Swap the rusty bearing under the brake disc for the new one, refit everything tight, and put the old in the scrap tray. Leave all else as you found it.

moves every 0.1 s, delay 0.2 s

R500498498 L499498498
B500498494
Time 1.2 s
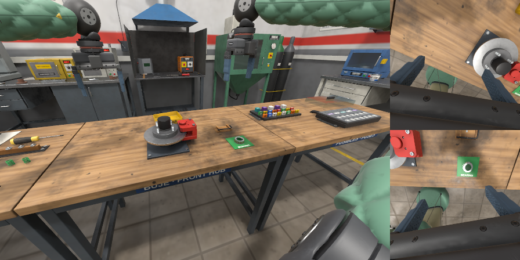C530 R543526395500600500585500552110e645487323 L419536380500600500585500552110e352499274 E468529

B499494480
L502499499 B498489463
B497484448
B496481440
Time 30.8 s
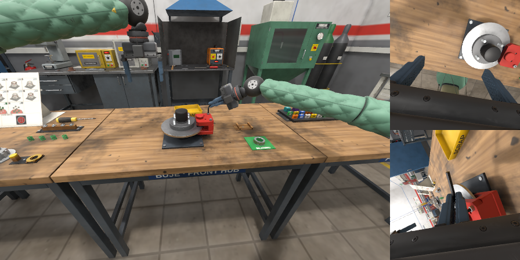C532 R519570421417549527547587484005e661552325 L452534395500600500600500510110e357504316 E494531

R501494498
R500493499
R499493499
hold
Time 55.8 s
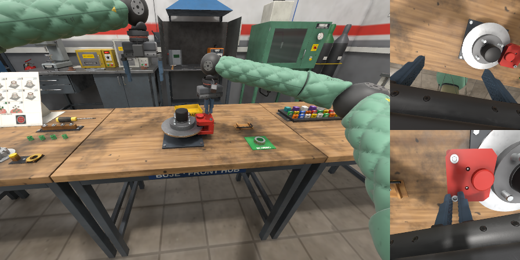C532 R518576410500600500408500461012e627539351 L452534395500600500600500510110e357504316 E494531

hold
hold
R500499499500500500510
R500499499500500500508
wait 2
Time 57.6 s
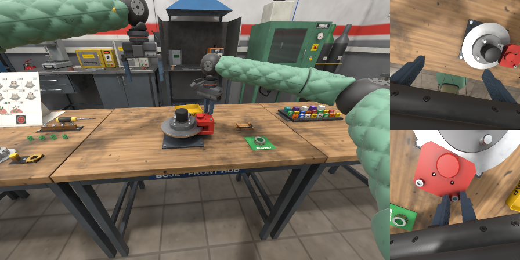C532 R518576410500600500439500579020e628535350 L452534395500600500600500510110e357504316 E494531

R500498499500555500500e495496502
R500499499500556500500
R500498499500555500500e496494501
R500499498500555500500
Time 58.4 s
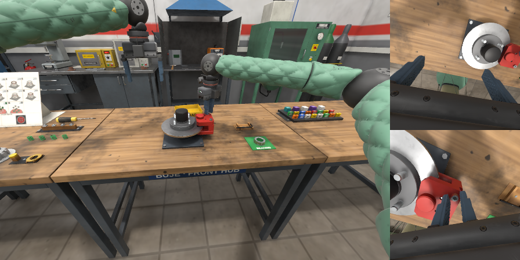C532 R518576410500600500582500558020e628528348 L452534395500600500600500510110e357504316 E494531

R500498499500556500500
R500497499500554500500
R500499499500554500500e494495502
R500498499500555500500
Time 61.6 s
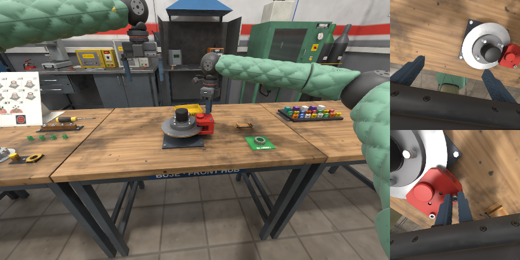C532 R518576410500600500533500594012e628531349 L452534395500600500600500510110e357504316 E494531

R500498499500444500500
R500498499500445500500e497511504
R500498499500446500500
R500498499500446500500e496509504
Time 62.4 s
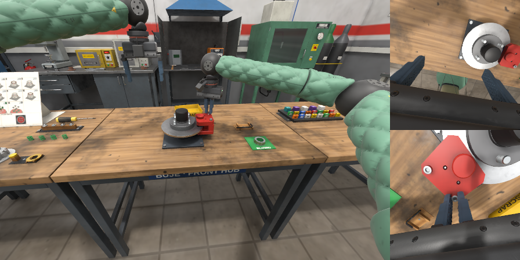C532 R518576410500600500404500529012e628538350 L452534395500600500600500510110e357504316 E494531

R500498499500448500500e496509504
R500498499500466500500
hold
R500498499500498500500
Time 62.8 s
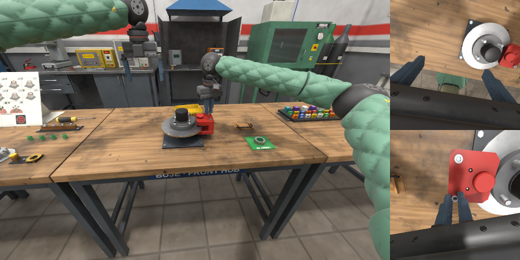C532 R518576410500600500412500453012e627540351 L452534395500600500600500510110e357504316 E494531

hold
hold
R500498499500500500510
R500498499500500500508
hold
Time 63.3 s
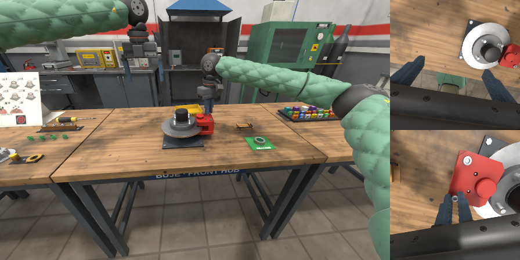C532 R518576410500600500418500443012e627540351 L452535395500600500600500510110e357504316 E494531

hold
R500499499500504500500
R500499499500523500500
R500499499500543500500e496499502
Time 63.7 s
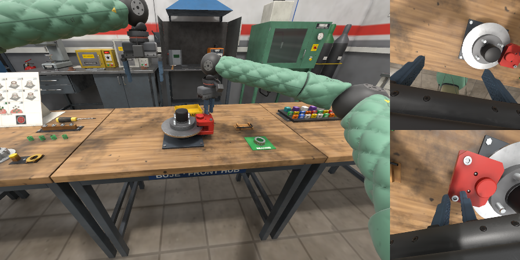C532 R518576410500600500418500443020e627540351 L452535395500600500600500510110e357504316 E494531

R500499499501553500500
R500498499501554500500e497496501
R500498498500555500500
R500497499500556500500e495495502
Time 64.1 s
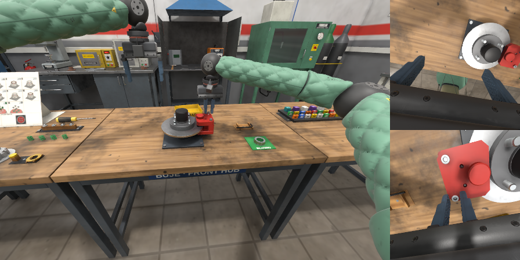C532 R518576410500600500400500500020e628539351 L452534395500600500600500510110e357504316 E494531

R499499499500556500500
R499498499500556500500e495495502
R500499499500556500500
R501497499500556500500e496494501
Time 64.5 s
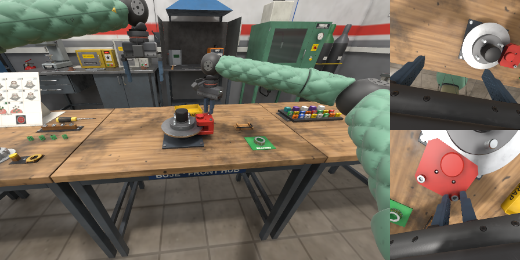C532 R517576410500600500431500572020e628536350 L452534395500600500600500510110e357504316 E494531

R500499498500555500500
R500498499500555500500e496495501
R499498499500554500500
R500498499500556500500e495496502
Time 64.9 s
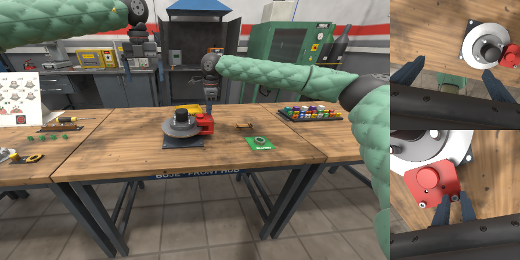C532 R518576410500600500504500600020e628533349 L452534395500600500600500510110e357504316 E494531

R500499499500555500500
R500498499500556500500e497493500
R500498499500555500500
R500498499500555500500e495493501
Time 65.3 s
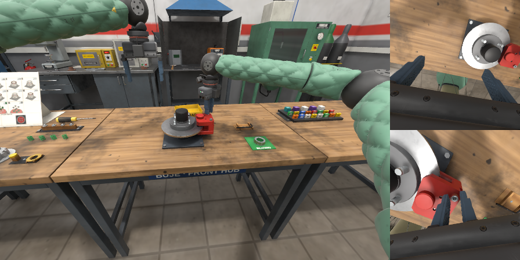C532 R518576411500600500575500566020e628530349 L452534395500600500600500510110e357504316 E494531

R500499499500555500500
R500498499500556500500e495494501
R500499498500554500500
R500498498500555500500e495493501
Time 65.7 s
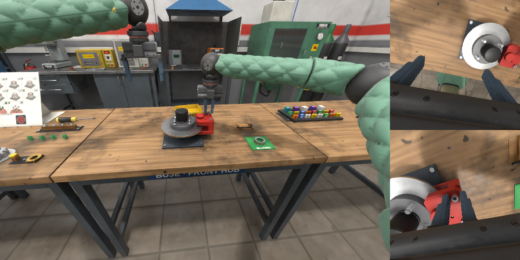C532 R518576411500600500600500491020e627526348 L452534395500600500600500510110e357504316 E494531

R500498499501555500500
R500498499501556500500e494492501
R500499499500556500500
R500498499500551500500e494493501
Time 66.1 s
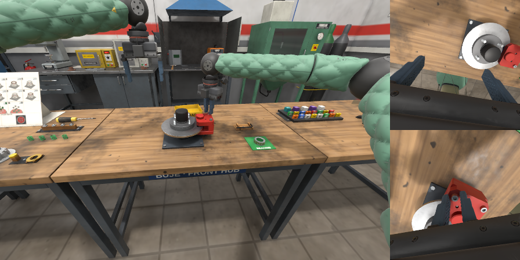C532 R518576410500600500563500422020e627522346 L452534395500600500600500510110e357504316 E494531

R500499499500533500500
hold
R500498499500502500500
R500498499500500500480
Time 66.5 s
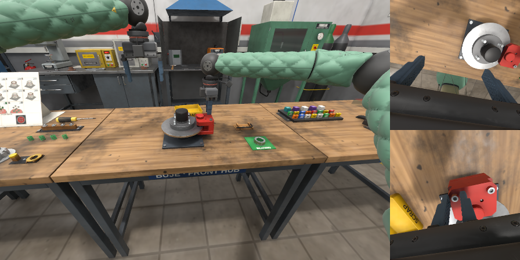C532 R518576410500600500508500400020e627518345 L452534395500600500600500510110e357504316 E494531

hold
hold
hold
hold
hold
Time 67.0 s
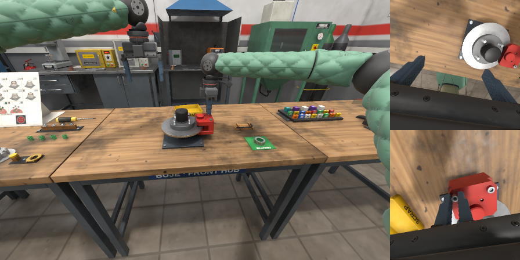C532 R518576410500600500508500400012e626517345 L452534395500600500600500510110e357504316 E494531

R500498499500496500500
R500498499500478500500
R500498499500458500500e497512506
R500498499500447501500
R500498499500445501500e497513506
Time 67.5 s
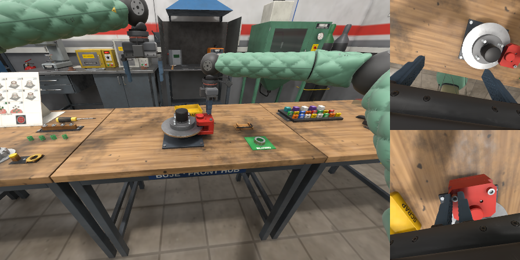C532 R518576410500600500520500402012e627519346 L452534395500600500600500510110e357504316 E494531

R500498499500445500500
R500498499501445500500
R500498499500445500500e497513506
R500498499500445500500
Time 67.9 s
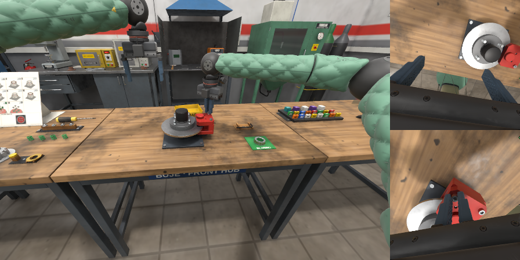C532 R518576410500600500584500445012e627522347 L452534395500600500600500510110e357504316 E494531

R500498498500446500500e497511505
R500498498500445500500
R500498498500445500500e495512506
R500498499500446500500
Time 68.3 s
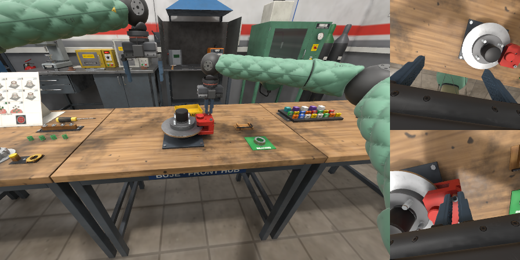C532 R518576410500600500598500521012e628527348 L452534395500600500600500510110e357504316 E494531

R500498499500445500500e495512506
R500498499500445500500
R500498499500445500500e495509505
R501498499500445500500
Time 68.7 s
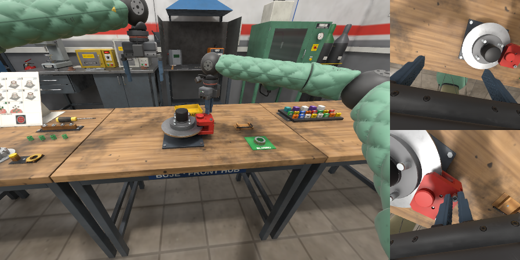C532 R518576410500600500553500585012e628531349 L452534395500600500600500510110e357504316 E494531

R501498499500446500500
R501498499500446500500e495510505
R500498499500445500500
R500498499500445500500e496508504
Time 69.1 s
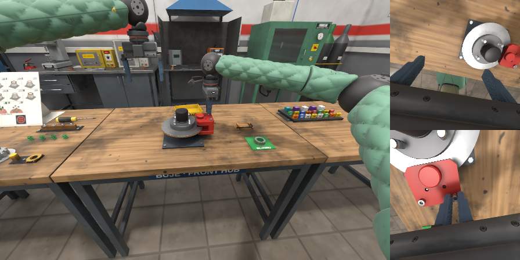C532 R518576410500600500477500597012e628534349 L452534395500600500600500510110e357504316 E494531

R500498499500445500500
R501498499500446500500e496509504
R500497499500446500500
R500496499501445500500e495507504
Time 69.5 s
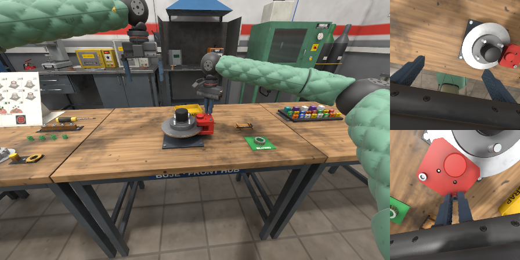C532 R518576410500600500414500550012e628537350 L452534395500600500600500510110e357504316 E494531

R500497499501445500500e495507504
R500496499500445500500
R500497499500445500500e494509505
R500497499500449500500
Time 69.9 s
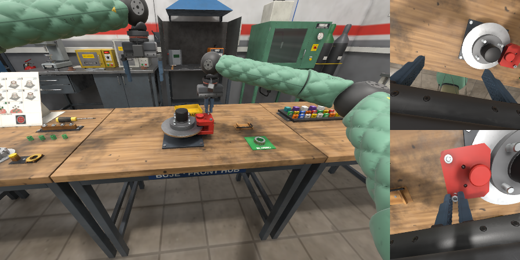C532 R518575410500600500403500474012e628539350 L452534395500600500600500510110e357504316 E494531

R500498499500468500500
R500498499500488500500
hold
hold
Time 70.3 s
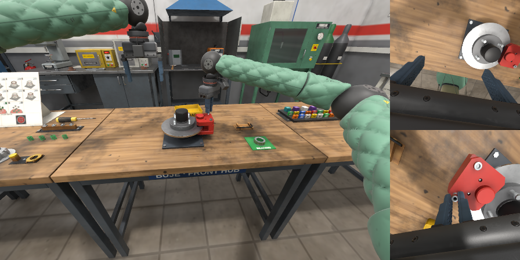C532 R518575410500600500441500419012e627541351 L452534395500600500600500510110e357504316 E494531

R500493498
R500486498
R500478499
R499472499e493489502
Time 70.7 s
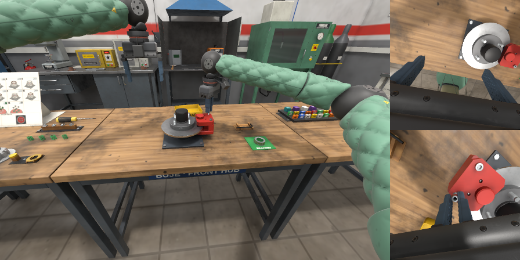C532 R518574410500600500442500418012e627541351 L452534395500600500600500510110e357504316 E494531

R500471500500503500500e492487502
R501474501500507500500e491490503
R504484504500518500500e494494502
R506492508500529500500e495496502
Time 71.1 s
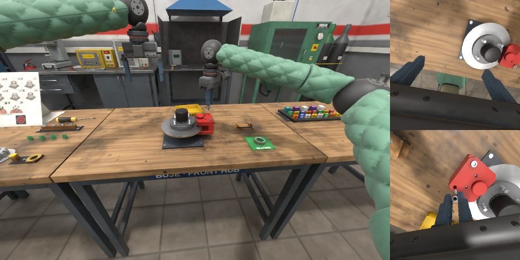C532 R518564411500600500441500419012e626536351 L452534395500600500600500510110e357504316 E494531

R510501513500541500500e497501502
R511507516500548500500e498503502
R513512518500552500500e498504502
R514515519501554500500e500505501
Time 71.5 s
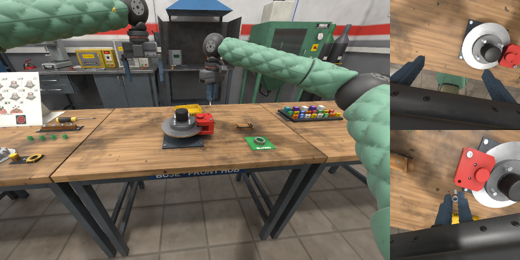C532 R520560414500600500414500448012e626533350 L452534395500600500600500510110e357504316 E494531

R515519519501554500500e499507502
R515520520500554500500e498508503
R514523520500554500500e497511504
R513524520500554500500e495510505
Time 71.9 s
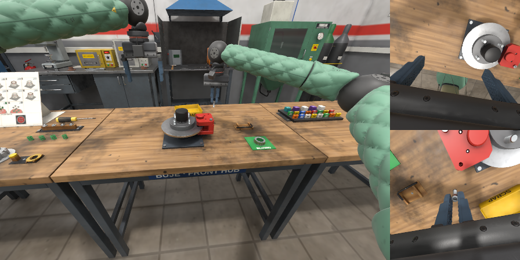C532 R526567423500600500403500523012e628533349 L452534395500600500600500510110e357504316 E494531

R514527519500555500500e495510505
R513527518500555500500
R511529515501551499500
R509529513501544499500e494515506
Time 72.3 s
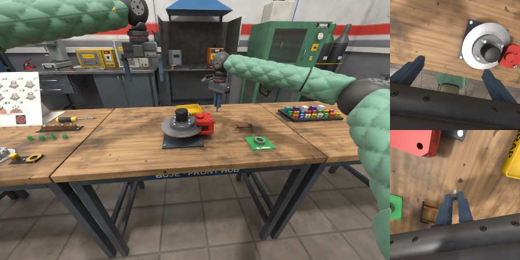C532 R532578431500600500449500586012e628536350 L452534395500600500600500510110e357504316 E494531

R506527507500528500500e495513505
R502523502500513501500e495513505
R500517499
R500511499
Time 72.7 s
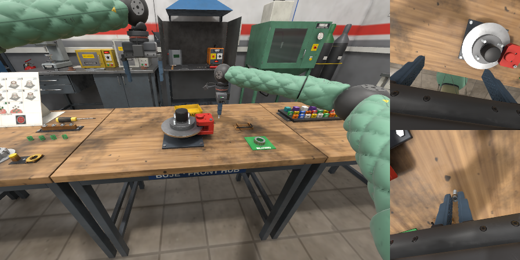C532 R536591437500600500508500600012e629541350 L452534395500600500600500510110e357504315 E494531

R500504499
hold
hold
hold
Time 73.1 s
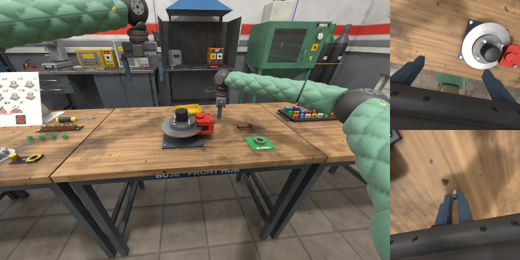C532 R536596437499600500511500599012e629544350 L452534395500600500600500510110e357504316 E494531

R500500499500500499512
hold
R499500499500500500500
hold
hold
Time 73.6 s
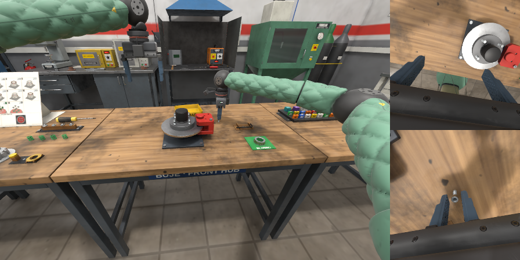C532 R536597437500600500511500599024e629543350 L452534395500600500600500510110e357504316 E494531

hold
R500498499
R500498499
R500493499
R500486499
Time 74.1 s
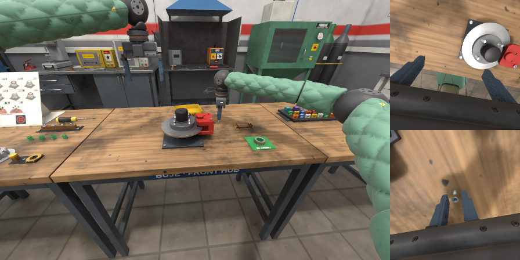C532 R536597437500600500511500599024e629544350 L452534395500600500600500510110e357504316 E494531

R499477498500502500500
R498470495500507500496e492488503
R495465488500523500500
R492463480500538500500
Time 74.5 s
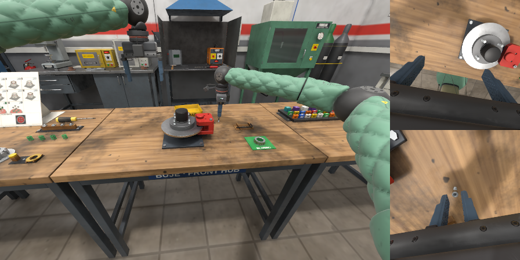C532 R536590437500600500513500599024e629542350 L452534395500600500600500510110e357504315 E494531

R490467474500547500500e498484498
R489472471500549500500e499484497
R488476469500550500500e500487497
R487481468499550500500e499489498
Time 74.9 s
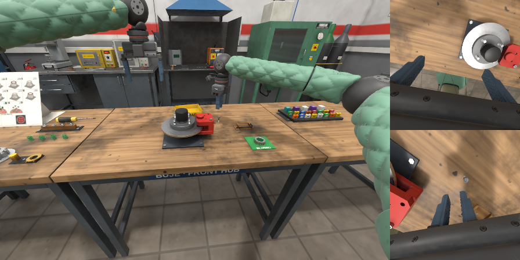C532 R533577429500600500563500577020e630534348 L452534395500600500600500510110e357504316 E494531

R487483468499551500500e498488498
R487486468500549500500e498488498
R487487468500550500500e499488497
R487489468500551500500e499488497
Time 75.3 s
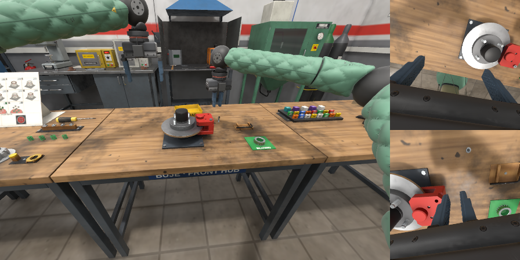C532 R528569416500600500599500516020e632527345 L452534395500600500600500510110e357504316 E494531

R488493469500549500500e498490498
R488495470500549501500e498490498
R489499473499546501500e497492499
R492503477499541500500e497495500
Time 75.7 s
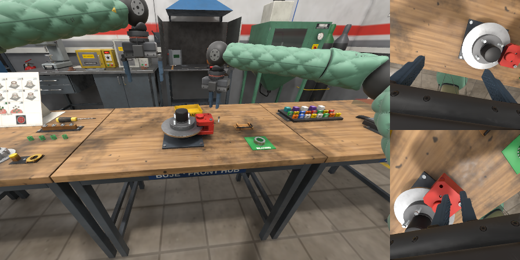C532 R522566403500600501584500446020e633521343 L452534395500600500600500510110e357504316 E494531

R494508483500532500500e496499502
R496511489500523500500e497502503
R498513495500512500500
R499511498
